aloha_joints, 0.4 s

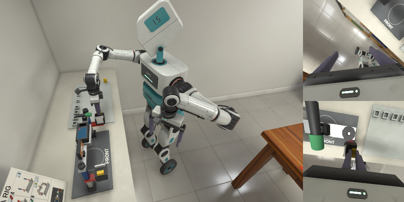R joints 107 12 -101 77 -73 87 -99, 505 -32 218, 1 0 -100, -32 -95 0, 15. L joints 167 79 -134 111 -66 116 -119, 315 416 348, 0 0 -100, 48 -88 0, 128. Torso joints 398. Base. Camera 636 752 989, -42 -61 -67, -84 54 4
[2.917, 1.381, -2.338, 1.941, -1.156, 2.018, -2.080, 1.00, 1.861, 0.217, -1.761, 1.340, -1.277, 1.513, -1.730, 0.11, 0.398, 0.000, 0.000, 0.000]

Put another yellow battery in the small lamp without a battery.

[2.917, 1.381, -2.338, 1.941, -1.156, 2.017, -2.080, 1.00, 1.851, 0.218, -1.766, 1.345, -1.286, 1.501, -1.726, 0.21, 0.398, 0.000, 0.000, 0.000]
